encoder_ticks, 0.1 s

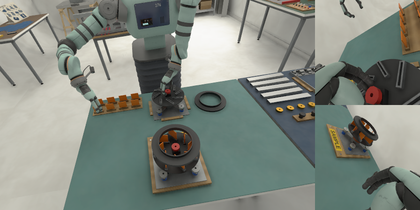R joints 34 62 -25 93 -128 71 155, 529 -334 172, 0 0 -100, 87 49 0, 42, tips 13 12 104, 20 66 105, 6 67 105. L joints 122 14 -146 110 -8 -31 172, 416 3 113, 0 0 -100, -67 74 0, 36, tips 13 -15 105, 20 -63 105, 5 -64 106. Torso joints 315. Base. Camera 1099 -88 644, -74 3 -67, 13 99 -10
2434,2755,1760,3110,590,2852,3814,42,13,12,104,20,66,105,6,67,105,3431,2203,384,3298,1960,1695,4006,36,13,-15,105,20,-63,105,5,-64,106,315,0,0,2048

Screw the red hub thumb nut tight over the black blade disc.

2433,2755,1760,3110,591,2851,3813,41,13,12,104,20,67,105,6,66,105,3431,2203,384,3298,1959,1696,4005,33,13,-17,105,20,-61,105,5,-61,106,315,0,0,2048
